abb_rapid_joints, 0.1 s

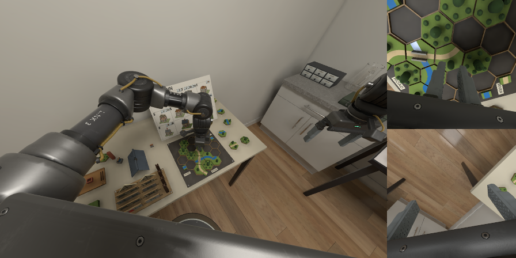R joints -41 133 31 111 -62 22 143, 470 -425 279, 0 0 -100, 0 100 0, 110. L joints 86 3 -110 83 -70 -2 83, 509 36 63, 0 0 -100, 100 4 0, 20. Torso joints 779. Base. Head 9 50. Camera 126 11 670, 63 10 -77, 16 -99 0
T_ROB_R: MoveAbsJ [-41.2,132.8,31.5,111.0,-61.7,22.3,142.9], vmax, fine, tool0;
T_ROB_R: g_MoveTo 110.0;
T_ROB_L: MoveAbsJ [86.3,2.7,-109.7,83.4,-69.6,-1.5,83.5], vmax, fine, tool0;
T_ROB_L: g_MoveTo 20.4;
Set_torso [778.8];
Set_base [0.0,0.0,0.0];
Set_head [8.9,50.1];

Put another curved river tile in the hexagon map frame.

T_ROB_R: MoveAbsJ [-41.5,132.8,31.5,111.1,-61.5,22.0,143.1], vmax, fine, tool0;
T_ROB_L: MoveAbsJ [88.5,9.6,-107.4,91.3,-71.1,-1.6,91.5], vmax, fine, tool0;
T_ROB_L: g_MoveTo 27.4;
Set_torso [781.3];
Set_head [8.8,50.1];
